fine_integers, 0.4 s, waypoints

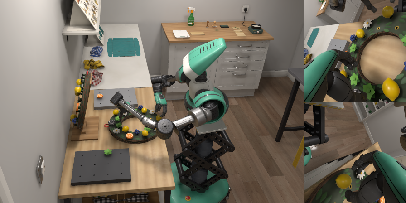R 300 -32 101, 25 12 -96, -42 91 0, 46, tips 15 16 124, 24 77 125, 7 77 125, -10 42 57, -22 41 53. L 539 15 132, 16 -10 -98, 55 83 0, 62, tips 15 -8 124, 24 -86 125, 7 -85 125, -10 -40 66, -22 -39 60. Base. Camera 583 1560 1271, -12 -82 -56, -99 13 2
30045,-3164,10050,-6221,27929,957,4582,1452,1644,12394,2366,7716,12473,672,7737,12504,-1006,4233,5744,-2211,4130,5287,53942,1502,13173,8529,28361,-761,6238,1532,-802,12450,2406,-8551,12523,656,-8529,12521,-1022,-4022,6567,-2163,-3950,5954,0,0,0

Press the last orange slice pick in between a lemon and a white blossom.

29952,-3125,12143,-6232,27950,952,6199,1450,843,12394,2366,8541,12495,673,8544,12513,-1003,4013,6506,-2112,3919,5864,53944,1518,13168,8480,28365,-767,6200,1539,-808,12451,2404,-8570,12523,653,-8548,12524,-1025,-4024,6529,-2098,-3959,5897,26,-22,6
